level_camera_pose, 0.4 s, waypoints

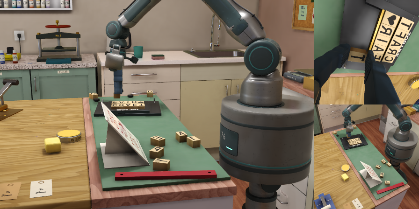R -160 348 1604, 0 98 -19, 5 -19 -98, 38. Base. Camera 429, 0 24 97, 100 0 0
R460587651500598481505481402038 B500500500

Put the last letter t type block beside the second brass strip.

R460591651500598481504481402032
